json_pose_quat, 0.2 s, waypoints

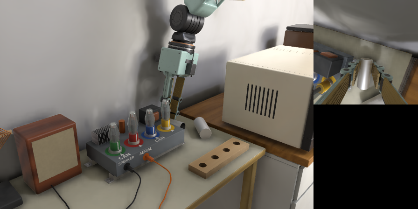R 966 238 35, 1 26 -97, 17 -95 -25, 37. Base. Camera 319 905 469, 67 -64 -38, -69 -72 -1
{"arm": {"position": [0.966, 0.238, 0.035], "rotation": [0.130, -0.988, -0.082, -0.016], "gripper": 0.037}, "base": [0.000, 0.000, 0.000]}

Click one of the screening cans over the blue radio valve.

{"arm": {"position": [0.966, 0.238, 0.048], "rotation": [0.129, -0.988, -0.081, -0.021], "gripper": 0.029}}
